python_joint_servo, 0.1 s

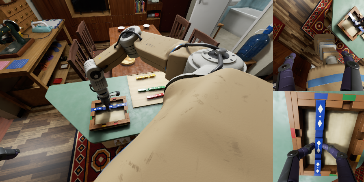R joints 84 25 -112 88 -65 -5 17, 393 -224 38, 0 0 -100, -72 69 0, 14, tips 0 -15 145, 0 15 146. L joints 146 18 -101 117 -69 49 -77, 274 134 397, 0 0 -100, 0 -100 0, 126, tips 0 75 146, 0 -74 147. Torso joints 558. Base. Head -55 52. Camera 61 -62 620, 35 -51 -79, -82 -57 0
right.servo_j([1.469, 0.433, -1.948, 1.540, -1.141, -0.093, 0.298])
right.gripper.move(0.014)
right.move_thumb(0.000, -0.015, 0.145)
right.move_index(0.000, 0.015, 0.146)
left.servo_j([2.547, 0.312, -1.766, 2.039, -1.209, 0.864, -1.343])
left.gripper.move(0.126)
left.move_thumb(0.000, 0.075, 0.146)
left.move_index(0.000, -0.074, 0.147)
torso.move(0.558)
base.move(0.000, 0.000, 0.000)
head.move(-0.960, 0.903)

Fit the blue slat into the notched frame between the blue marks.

right.servo_j([1.461, 0.428, -1.951, 1.527, -1.134, -0.095, 0.290])
right.gripper.move(0.000)
right.move_thumb(0.000, 0.004, 0.136)
right.move_index(0.000, -0.015, 0.130)
left.servo_j([2.547, 0.312, -1.767, 2.038, -1.210, 0.863, -1.344])
head.move(-0.957, 0.903)
